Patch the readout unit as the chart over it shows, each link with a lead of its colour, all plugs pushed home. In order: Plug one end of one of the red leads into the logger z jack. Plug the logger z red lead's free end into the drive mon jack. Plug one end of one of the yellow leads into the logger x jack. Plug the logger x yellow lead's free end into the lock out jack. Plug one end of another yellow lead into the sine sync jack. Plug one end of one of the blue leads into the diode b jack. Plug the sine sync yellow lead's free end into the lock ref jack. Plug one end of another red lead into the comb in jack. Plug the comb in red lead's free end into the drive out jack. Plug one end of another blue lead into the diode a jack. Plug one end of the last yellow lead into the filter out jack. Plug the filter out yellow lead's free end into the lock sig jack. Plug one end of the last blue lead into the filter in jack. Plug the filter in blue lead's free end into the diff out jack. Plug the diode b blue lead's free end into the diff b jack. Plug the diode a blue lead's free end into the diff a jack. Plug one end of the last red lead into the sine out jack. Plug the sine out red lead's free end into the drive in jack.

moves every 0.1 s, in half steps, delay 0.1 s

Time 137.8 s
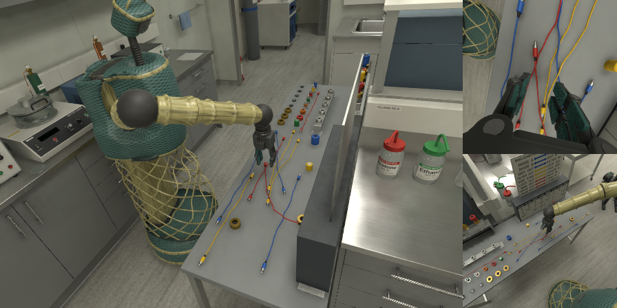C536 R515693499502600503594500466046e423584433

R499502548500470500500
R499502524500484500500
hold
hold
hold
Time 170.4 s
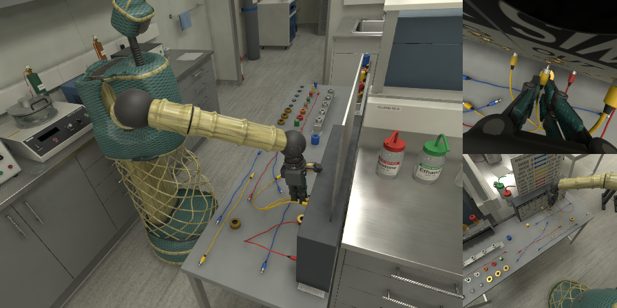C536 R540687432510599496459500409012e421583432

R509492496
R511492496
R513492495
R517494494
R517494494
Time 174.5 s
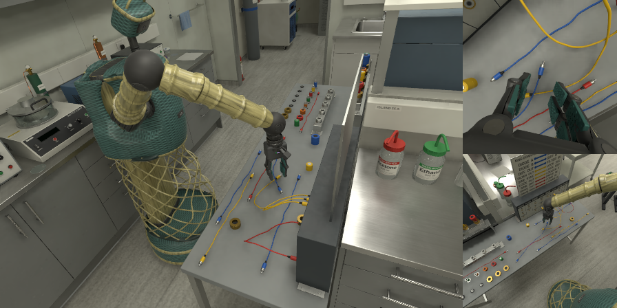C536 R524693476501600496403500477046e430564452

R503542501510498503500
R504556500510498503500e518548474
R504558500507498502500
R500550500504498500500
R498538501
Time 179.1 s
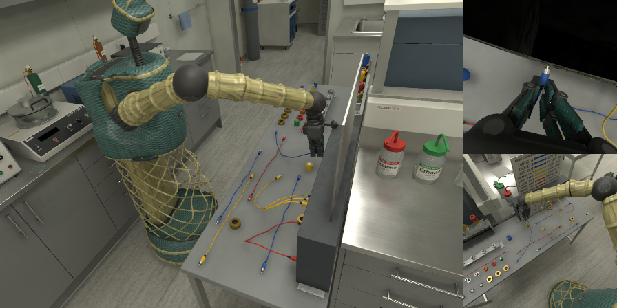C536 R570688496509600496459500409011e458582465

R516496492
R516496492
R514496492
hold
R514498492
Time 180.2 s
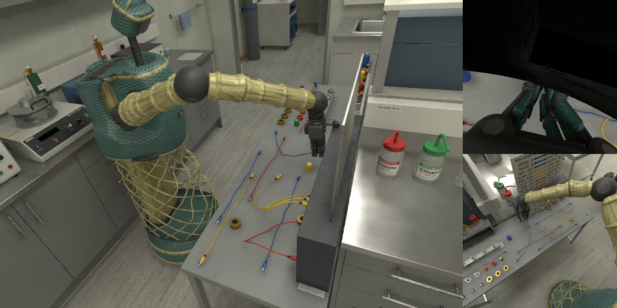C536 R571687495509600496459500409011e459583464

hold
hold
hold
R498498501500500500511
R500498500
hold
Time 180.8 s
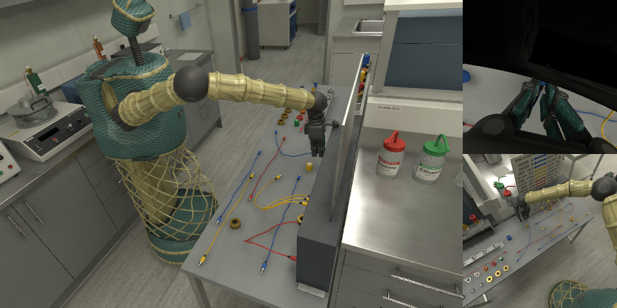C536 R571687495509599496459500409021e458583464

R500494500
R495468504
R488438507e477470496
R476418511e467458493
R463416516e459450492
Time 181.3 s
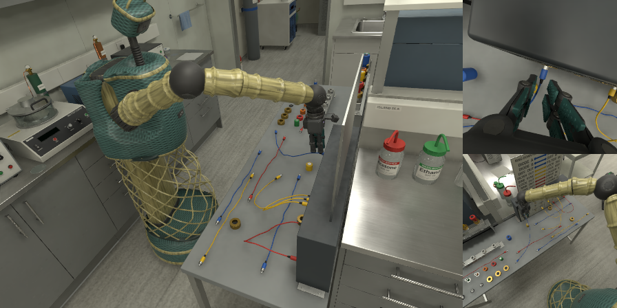C536 R569678496510599496459500409023e456579464

R434438523500496500500e444448483
R408468527501486502524e434456467
R400496508501466504500e433482449
R411514487501452504500e439506436
R436520479501456504500e455518444
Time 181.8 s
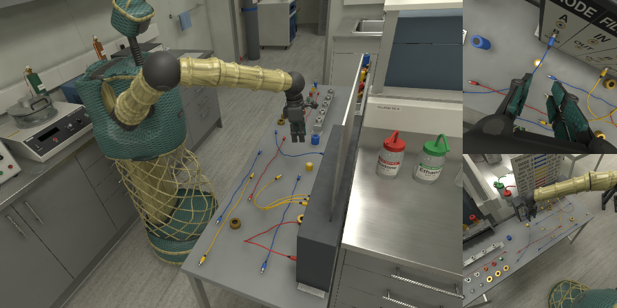C536 R548668500510599497476500403047e440568457

R461514481500466504500e472518459
R462518480500464504500
R456524474500456504500
R444534466500448504500
R441542463500446504500e460540447
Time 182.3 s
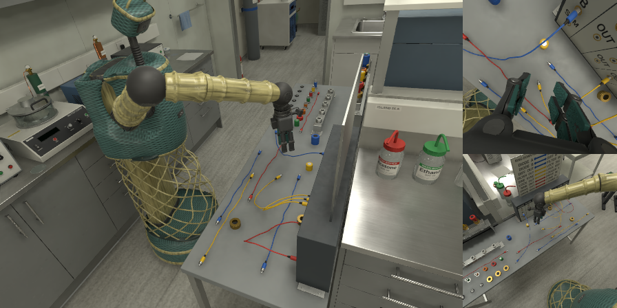C536 R535673494507600501515500401047e430573444

R453540473500458504500e468538456
R469536482499472503500
R473544485499474503500
R470554484499474503500
R478556487498484501500e498526484
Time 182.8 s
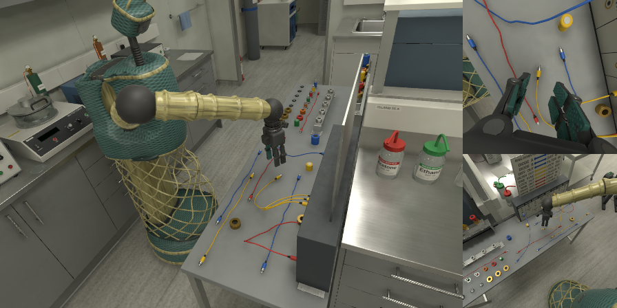C536 R524685487504600502548500412047e422581434

R492548495498494501500e507522491
R498528501
R501508502500500500500
hold
hold
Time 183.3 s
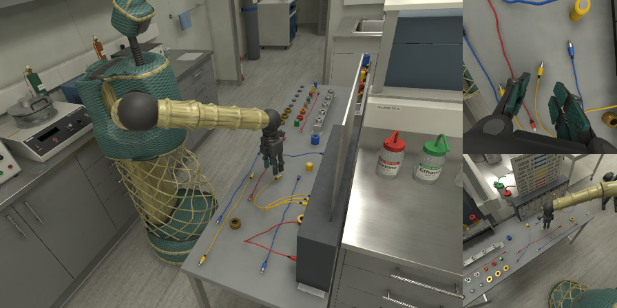C536 R522693486503600502553500415047e423586432

hold
hold
hold
R501500502
hold
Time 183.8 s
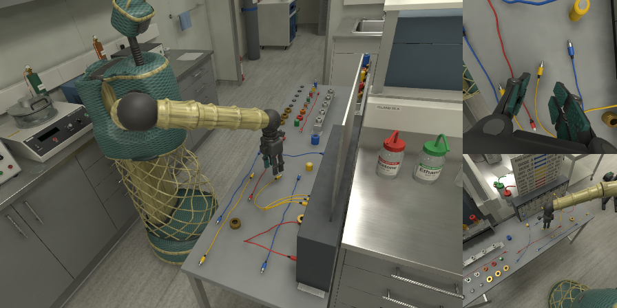C536 R522693485503600502552500415047e423586432

hold
hold
R497522503500496500476
R496544506500492500500
R495558504500492500500
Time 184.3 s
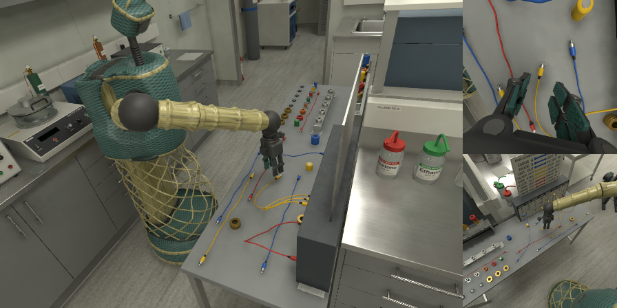C536 R522697486503600502554500416039e423587432

R499556503e516526498
R499548503500498500500e516526498
R498538501e513518499
R500528500e509510501
R501518502499500498478e506508500
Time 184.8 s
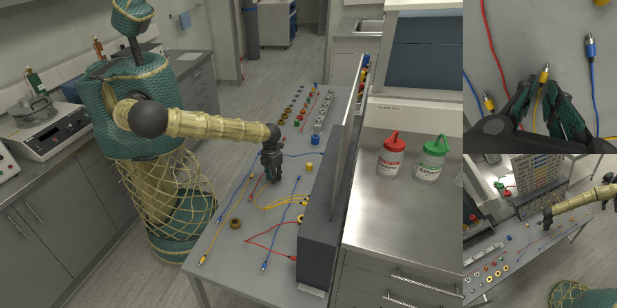C536 R521710486503600503557501418023e428592432

hold
R500506500500500500500
hold
R500500500
R499476498500502500500
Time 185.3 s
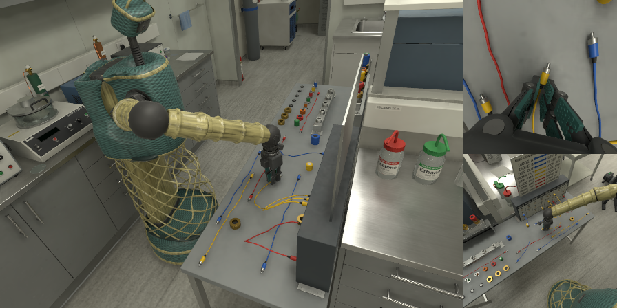C536 R521711486503600502557500418012e429593432

R501446497500504500500
R499418498500506500500e471468498
R499406498500506500500e467468498
R502402493500508500500e466464500
R502404489500514500500e468464501
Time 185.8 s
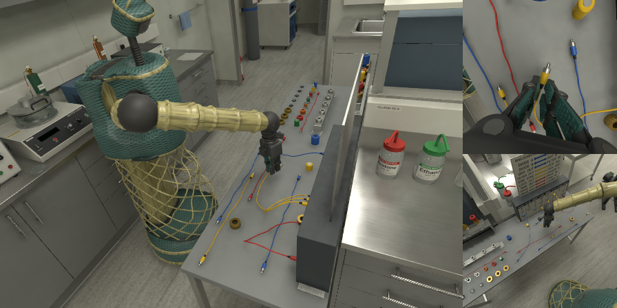C536 R522693485504600502553500415012e423587431

R504410473500528500500e465468498
R510422453502544499500
R514442437503560497500
R516462425500568496500e474480499
R517474423499570496500e481486501
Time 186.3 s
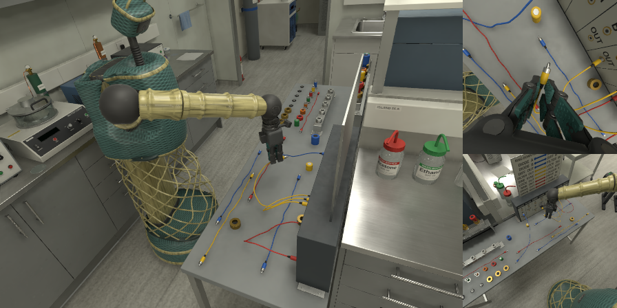C536 R524673473507600502516501401012e413579431

R522486423499570496500e493488503
R532512432499560496500e512496508
R540540442499548498500e531508509
R544564459499530498500e546524508
R546572474499514498500e550528509
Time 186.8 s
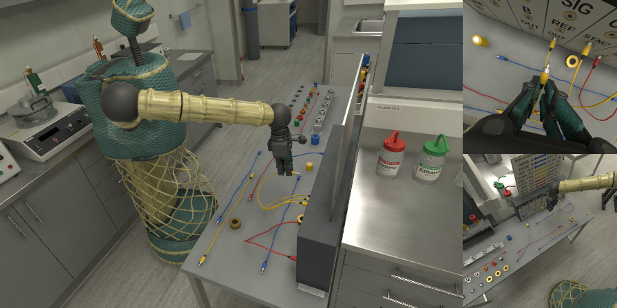C536 R532675455508600497462501407012e414578432

R539562483e546528508
R531538490497500499500e533520507
R518516495
R504504500
hold
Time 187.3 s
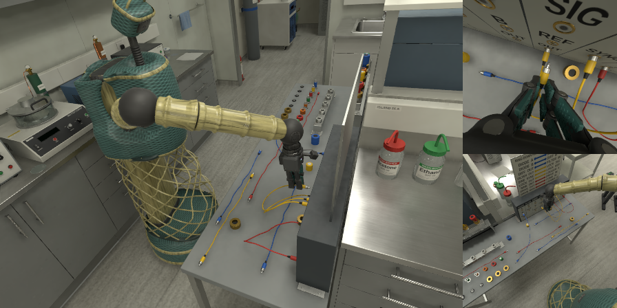C536 R540687451509600496459500409012e424583434

hold
R516496498
R530494495
R532496494
R526498494499500498500
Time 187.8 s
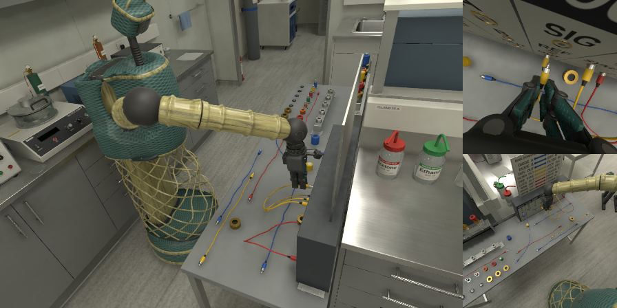C536 R544686450509600496459500409012e427584435

R518498495
R511498496
R509496496
R509494496
R511494496
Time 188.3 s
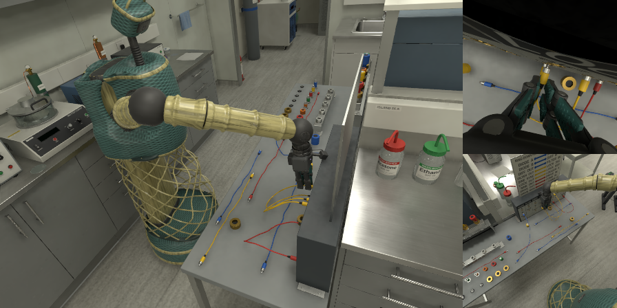C536 R548686448509600496459500409012e430585437

R513494495
R515494494
R517494494e504508499
hold
R513498495
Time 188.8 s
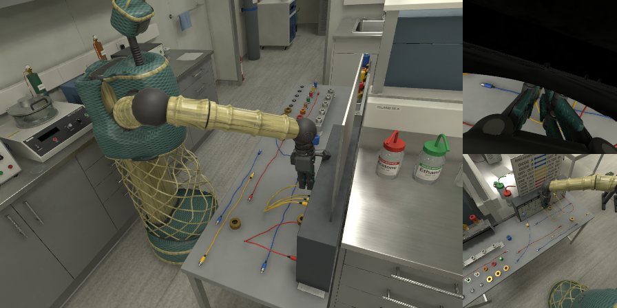C536 R549686448507600496459500409012e432586437

hold
hold
R506498498
R499498503
R497498503
hold
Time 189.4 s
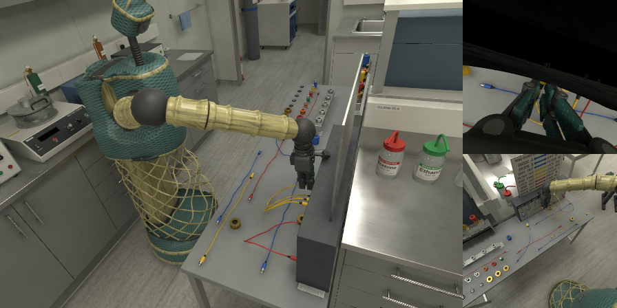C536 R549686448509600496459500409012e431586437

hold
R501496502500500500511
hold
hold
R500494500
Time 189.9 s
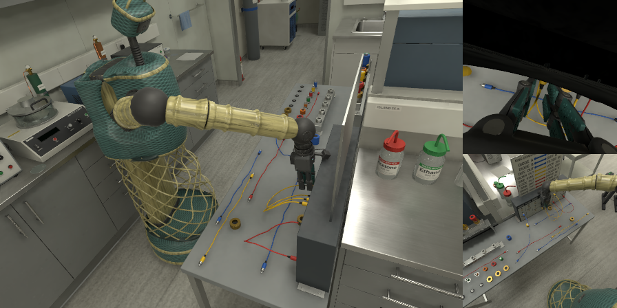C536 R549686448509599496459500409023e431586437

R496470501
R488444507
R475424514e464466497
R462420519e454466492
R438442528500504500500e439464487
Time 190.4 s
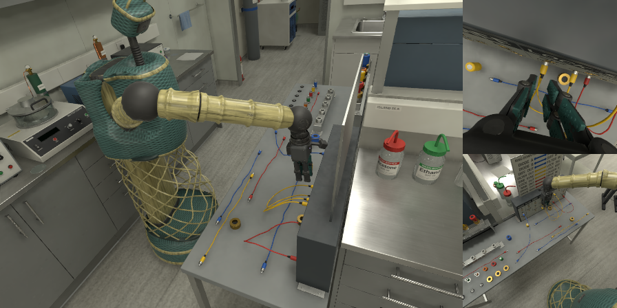C536 R545673449509599496459500409023e426581437

R414470539500514500523e428462485
R408494540501536502500e437464492
R417506536503556503500e454464503
R432516528504568505500e469466510
R441520525504574505500e482466513
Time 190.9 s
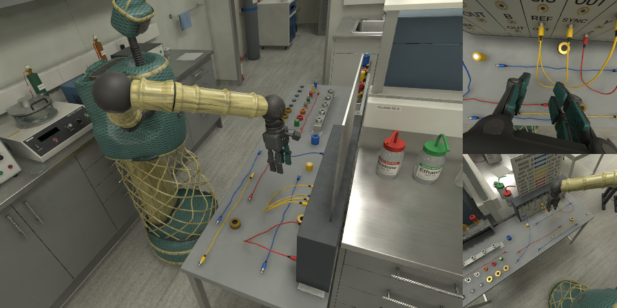C536 R525668458508599494433501426046e410571435

R444520521504574505500e485468516
R446520521503572503500e485470516
R446524521505574502500e485470516
R447528523505572502500e487470518
R452532520503562501500e491478516
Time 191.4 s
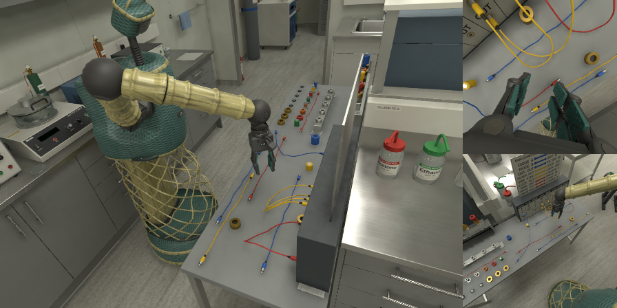C536 R509674464501600494401501487046e405562439

R461532515503552501500
R470528511503538501500
R478524509503528501500
R474538510502530499500e507496506
R469552514502534499500e513498506
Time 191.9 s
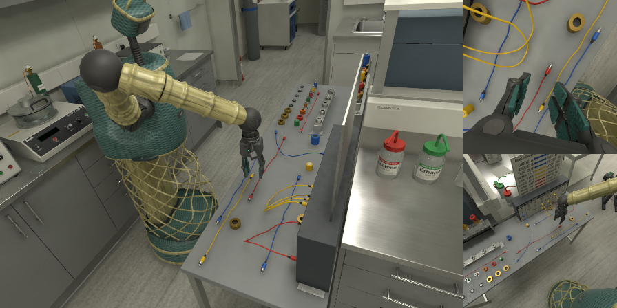C536 R500683467499600496404500527046e404557443

R478554509500526500500e521504505
R493544503
R499526503
hold
R501498502502500499500
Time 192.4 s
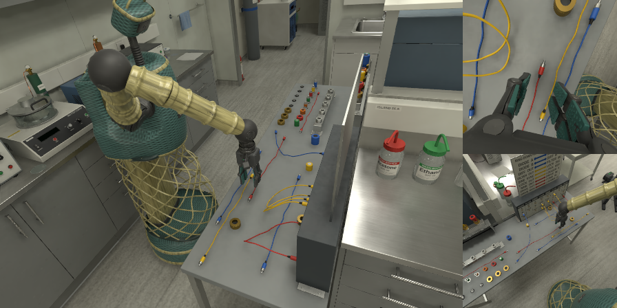C536 R496694469499600496409500541046e408558444

hold
R500500500
hold
hold
R502520499498500501477
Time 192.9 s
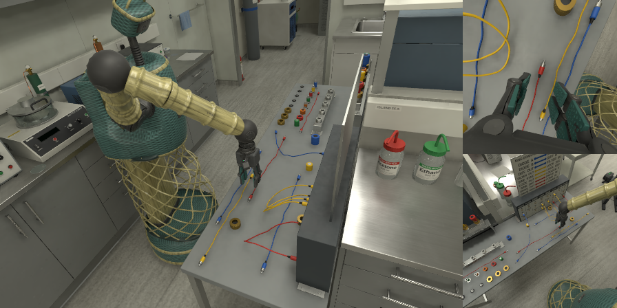C536 R496694469499600497409500541046e408558443

R505544496
R505556496500502500500e533524496
R503558497e531528492
R499550498e529522497
R500538500e522516502
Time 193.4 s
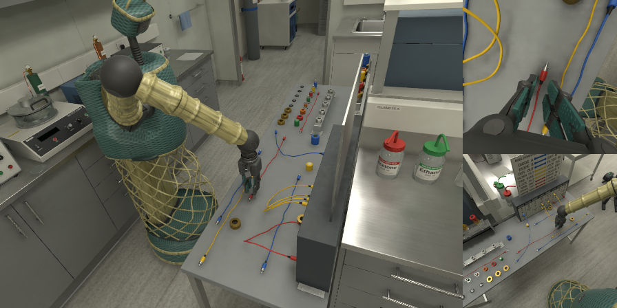C536 R497706468498600497409500542023e415563443

R499526503e515512501
R499514503500500500477
R500506500
R500506500
hold
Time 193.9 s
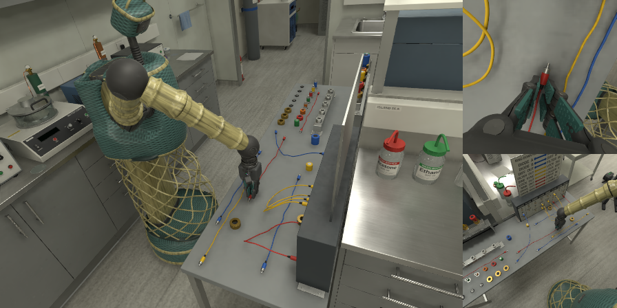C536 R497711468498600497409500542012e419566443

R502500499
R502476495500496500500
R501444491500490500500e458484490
R500416489500486500500e440478484
R501406480500480500500e433480483
